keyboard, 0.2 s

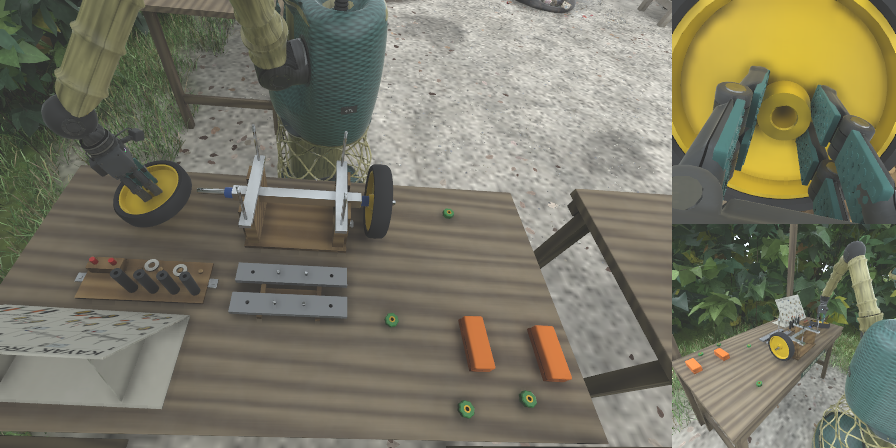R -446 659 554, 23 97 7, 55 -7 -83, 33. Base. Camera 768, 6 82 57, 100 -8 0

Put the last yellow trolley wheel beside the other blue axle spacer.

> d6 r4 s1 i5 e5 l13 x12
